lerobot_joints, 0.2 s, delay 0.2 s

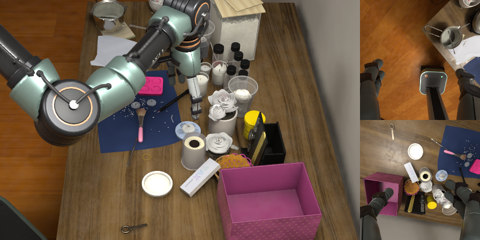R joints 5 56 101 57 -98 -55, 440 -483 275, 4 -1 -100, 44 90 1, 94, tips 0 -58 146, 12 53 147, -12 53 147. L joints 53 0 55 0 -108 90, 656 237 306, 0 0 -100, 0 -100 0, 126, tips 0 75 145, 12 -74 147, -12 -74 147. Torso joints 815. Camera -268 -1100 1185, 51 46 -73, 69 -73 3
{"right_j1.pos": 4.8, "right_j2.pos": 56.2, "right_j3.pos": 100.5, "right_j4.pos": 56.7, "right_j5.pos": -98.4, "right_j6.pos": -55.0, "right_grip.pos": 75, "right_thumb_x.pos": 0.0, "right_thumb_y.pos": -58.0, "right_thumb_z.pos": 145.8, "right_index_x.pos": 11.5, "right_index_y.pos": 53.2, "right_index_z.pos": 146.9, "right_middle_x.pos": -11.5, "right_middle_y.pos": 53.2, "right_middle_z.pos": 146.9, "left_j1.pos": 52.9, "left_j2.pos": 0.0, "left_j3.pos": 54.7, "left_j4.pos": -0.1, "left_j5.pos": -107.6, "left_j6.pos": 89.9, "left_grip.pos": 100, "left_thumb_x.pos": 0.0, "left_thumb_y.pos": 75.2, "left_thumb_z.pos": 145.4, "left_index_x.pos": 11.5, "left_index_y.pos": -74.1, "left_index_z.pos": 146.5, "left_middle_x.pos": -11.5, "left_middle_y.pos": -74.1, "left_middle_z.pos": 146.5, "t1.pos": 814.9}

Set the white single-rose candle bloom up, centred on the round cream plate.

{"right_j1.pos": 8.9, "right_j2.pos": 47.3, "right_j3.pos": 93.1, "right_j4.pos": 46.5, "right_j5.pos": -96.7, "right_j6.pos": -29.9, "right_grip.pos": 64, "right_thumb_x.pos": 0.0, "right_thumb_y.pos": -51.5, "right_thumb_z.pos": 145.8, "right_index_x.pos": 11.5, "right_index_y.pos": 46.2, "right_index_z.pos": 146.9, "right_middle_x.pos": -11.5, "right_middle_y.pos": 46.2, "right_middle_z.pos": 146.9, "left_j1.pos": 52.9, "left_j2.pos": 0.0, "left_j3.pos": 54.8, "left_j4.pos": -0.1, "left_j5.pos": -107.6, "left_j6.pos": 89.9, "left_grip.pos": 100, "left_thumb_x.pos": 0.0, "left_thumb_y.pos": 75.2, "left_thumb_z.pos": 145.4, "left_index_x.pos": 11.5, "left_index_y.pos": -74.1, "left_index_z.pos": 146.5, "left_middle_x.pos": -11.5, "left_middle_y.pos": -74.1, "left_middle_z.pos": 146.5, "t1.pos": 814.9}
